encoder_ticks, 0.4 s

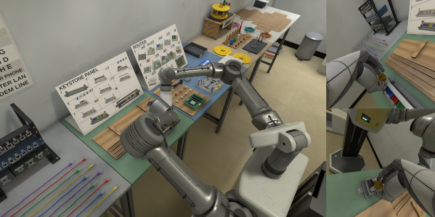R joints 94 53 -80 86 140 -83 -83, 610 -133 92, 1 1 -100, -68 74 0, 29, tips 15 28 134, 26 73 136, 6 73 135, -11 44 71. L joints 123 38 -114 112 100 -85 156, 610 106 91, 1 0 -100, -35 -94 0, 29, tips 15 -28 135, 26 -73 135, 7 -73 135, -11 -44 72. Torso joints 586. Base. Camera 122 562 995, 43 -57 -71, -77 -64 5
3123,2649,1138,3026,3642,1105,1100,29,15,28,134,26,73,136,6,73,135,-11,44,71,3447,2475,749,3323,3186,1078,3822,29,15,-28,135,26,-73,135,7,-73,135,-11,-44,72,586,0,0,2048

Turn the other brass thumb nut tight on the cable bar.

3138,2560,1142,2936,3624,905,858,28,14,28,134,26,73,136,6,73,135,-11,44,70,3433,2414,759,3166,3389,984,3979,28,15,-28,135,26,-73,135,7,-72,135,-11,-44,71,585,0,0,2048
